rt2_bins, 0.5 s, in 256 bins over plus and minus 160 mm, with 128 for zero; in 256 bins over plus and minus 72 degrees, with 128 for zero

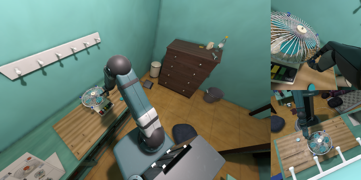R 623 68 951, 1 1 -100, 100 8 1, 8, tips 15 31 124, 16 63 125, 7 45 64. Base. Camera 5 131 1666, 54 -35 -77, -54 -84 0

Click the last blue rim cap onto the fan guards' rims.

0 128 127 137 128 129 128 255 128 135 129 129 121 129 127 127 135 128 128 128
